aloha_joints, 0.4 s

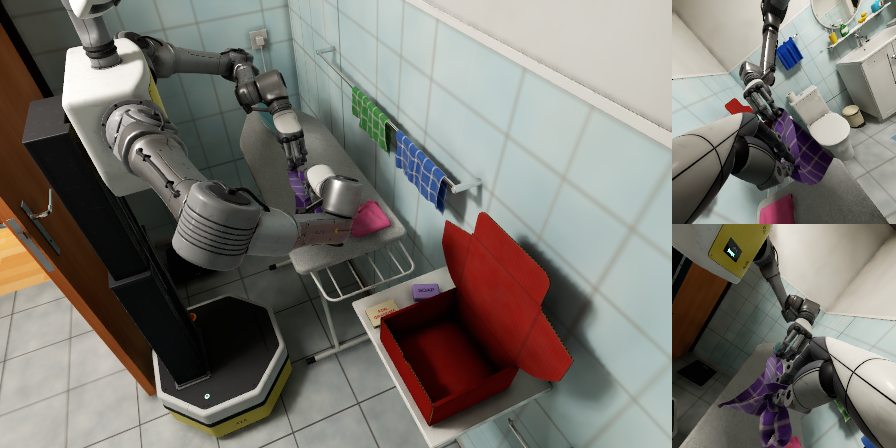R joints 55 97 -91 118 -12 43 63, 420 -275 283, 2 41 -91, 4 91 41, 0, tips 17 42 136, 27 54 136, 6 53 136, -11 51 131. L joints 55 38 -67 134 55 -50 15, 423 -92 268, 1 -26 -97, -3 97 -26, 0, tips 19 -51 132, 26 -61 136, 6 -56 133, -11 -55 131. Torso joints 897. Base. Camera 183 -1079 999, 24 67 -70, 92 -39 -6
[0.955, 0.668, -1.163, 2.339, 0.959, -0.879, 0.266, 0.00, 0.019, -0.051, 0.132, 0.026, -0.061, 0.136, 0.006, -0.056, 0.133, -0.011, -0.055, 0.131, 0.957, 1.685, -1.586, 2.061, -0.209, 0.754, 1.097, 0.00, 0.017, 0.042, 0.136, 0.027, 0.054, 0.136, 0.006, 0.053, 0.136, -0.011, 0.051, 0.131, 0.897, 0.000, 0.000, 0.000]

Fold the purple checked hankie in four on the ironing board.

[0.961, 0.669, -1.144, 2.339, 0.945, -0.899, 0.308, 0.00, 0.020, -0.064, 0.125, 0.023, -0.048, 0.131, 0.006, -0.056, 0.133, -0.011, -0.055, 0.131, 0.996, 1.671, -1.594, 2.053, -0.266, 0.738, 1.172, 0.00, 0.017, 0.042, 0.135, 0.025, 0.060, 0.136, 0.006, 0.059, 0.136, -0.011, 0.060, 0.131, 0.897, 0.000, 0.000, 0.000]
